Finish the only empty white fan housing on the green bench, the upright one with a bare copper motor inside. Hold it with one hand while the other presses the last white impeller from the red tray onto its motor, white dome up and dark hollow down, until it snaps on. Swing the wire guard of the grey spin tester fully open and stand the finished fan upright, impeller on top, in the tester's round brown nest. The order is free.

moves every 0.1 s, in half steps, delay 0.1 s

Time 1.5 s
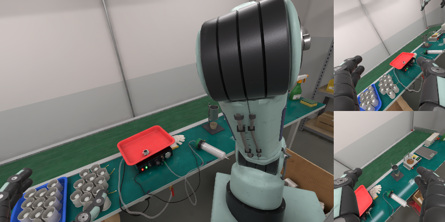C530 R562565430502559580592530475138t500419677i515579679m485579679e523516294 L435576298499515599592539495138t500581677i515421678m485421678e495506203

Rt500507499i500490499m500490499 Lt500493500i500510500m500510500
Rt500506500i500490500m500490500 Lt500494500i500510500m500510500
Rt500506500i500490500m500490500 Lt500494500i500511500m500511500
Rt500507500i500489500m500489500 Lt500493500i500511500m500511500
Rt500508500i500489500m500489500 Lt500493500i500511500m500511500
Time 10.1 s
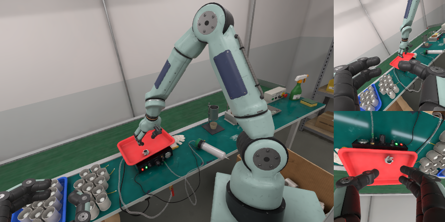C530 R457644415468592524419487443054t500461676i515537678m485537678e532512378 L435576298499515599592539495040t500532658i515470660m485470660e495506203

R500528500
R500514500
hold
R500500500
hold
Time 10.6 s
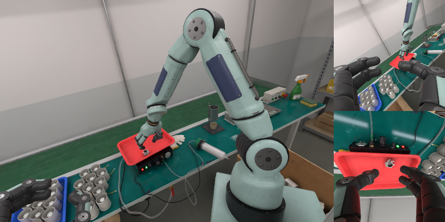C530 R457648415468591524419486443054t500461676i515537678m485537678e528513377 L435576298499515599592539495040t500532658i515470660m485470660e495506203

hold
R494506505496504496500
R490512509491510490500
R487518512485516486500e489526539
R481524515478520482500e470538541
R475532517473526476500
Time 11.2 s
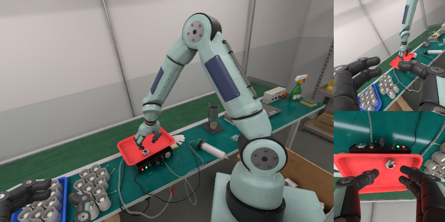C530 R455651417476595519414489451054t500461676i515537678m485537678e525519385 L435576298499515599592539495040t500532658i515470660m485470660e495506203

R471542518472528474500
R471548518474528475500
R477548513481520482500
R485546508489512488500
R496538504495506494500
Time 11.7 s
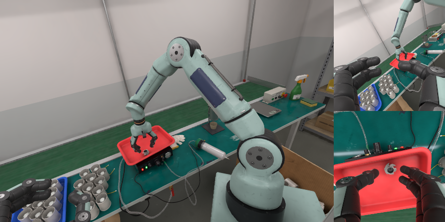C530 R449663420499600501404499472054t500461676i515537678m485537678e510535394 L435576298499515599592539495040t500532658i515469660m485469660e495506203

R500530503
R501522501
R501516501
R500508500
R500504500
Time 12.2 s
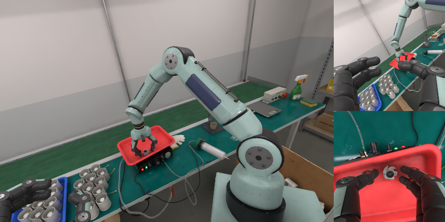C530 R449669421500600500404500473054t500461676i515537678m485537678e508538396 L435576298499515599592539495040t500532658i515470660m485470660e495506203

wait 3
Rt500502500i500498500m500498500
Rt500505500i500495500m500495500
R501500499
Rt500505500i500495500m500495500
Rt500505500i500496500m500496500
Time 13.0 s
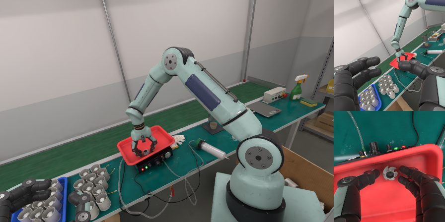C530 R449670421500600500404500473045t500466676i515533678m485533678e508538396 L435576298499515599592539495040t500532658i515469660m485469660e495506203

Rt500505500i500496500m500496500
Rt500505500i500496500m500496500
Rt500504500i500496500m500496500
Rt500504500i500496500m500496500
Rt500504500i500496500m500496500
